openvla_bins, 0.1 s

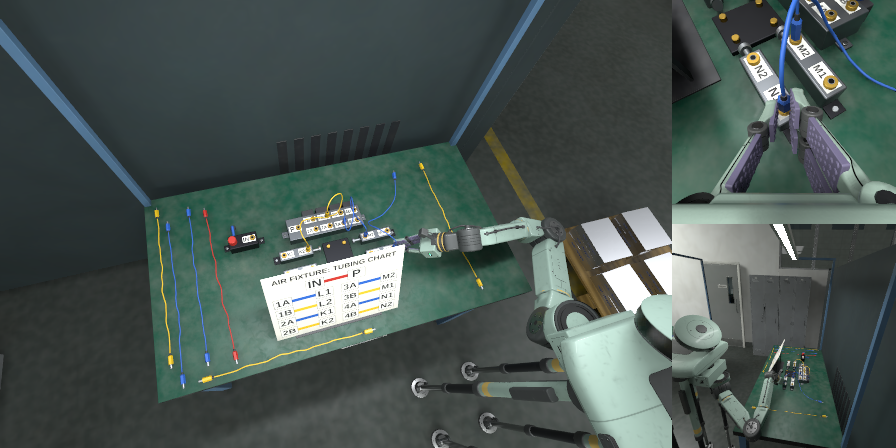R 227 79 1228, -75 12 65, 25 -86 45, 12. Base. Camera 1189, 8 -43 -90

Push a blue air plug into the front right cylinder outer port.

128 128 128 128 128 128 0 128 128 128
